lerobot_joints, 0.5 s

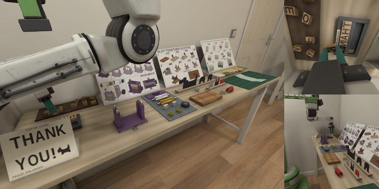R joints -90 78 93 95 -85 -85 73, 699 279 78, 3 -12 -99, -98 -21 0, 29. Torso joints 410. Base. Camera 9 172 414, 76 -46 -46, -54 -84 -4
{"j1.pos": -90.1, "j2.pos": 78.4, "j3.pos": 93.2, "j4.pos": 94.9, "j5.pos": -84.7, "j6.pos": -85.5, "j7.pos": 72.7, "grip.pos": 31, "t1.pos": 409.6, "forward.pos": 0.0, "left.pos": 0.0, "turn_left.pos": 0.0}

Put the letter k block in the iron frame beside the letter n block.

{"j1.pos": -95.5, "j2.pos": 78.3, "j3.pos": 96.0, "j4.pos": 96.4, "j5.pos": -84.3, "j6.pos": -86.0, "j7.pos": 92.3, "grip.pos": 20, "t1.pos": 410.0, "forward.pos": -0.1, "left.pos": 0.0, "turn_left.pos": 0.0}
